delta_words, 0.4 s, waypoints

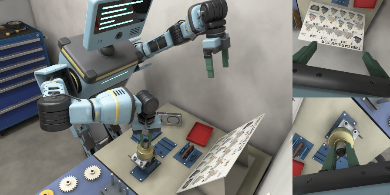R 18 667 630, 1 100 -1, -98 0 -18, 23. L 283 360 719, 24 95 -22, 67 0 74, 110. Base. Camera 833, 2 57 82, 100 -3 0

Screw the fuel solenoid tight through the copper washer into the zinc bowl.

R away 1 tipaway 1 cw 35 tipright 1 open 15 L right 0 B500500500
